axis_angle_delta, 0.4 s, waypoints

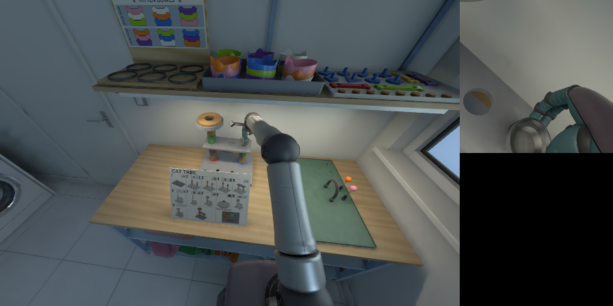R 792 153 261, 0 0 -100, 99 10 0, 52, tips 15 12 124, 24 80 126, 6 80 125, -10 43 56, -22 42 51. Base. Camera 26 164 864, 72 8 -69, 11 -99 0

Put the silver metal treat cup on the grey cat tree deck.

position: 3.4 8.7 -2.4; rotation: -0.02 0.01 1.00 5.7; gripper: 3.8; thumb: 0.1 1.8 -0.2; index: -0.1 -0.9 -0.1; middle: 0.0 -0.9 -0.2; ring: 0.0 0.0 0.0; little: 0.0 0.0 0.0
base: 0.0 0.0 0.0
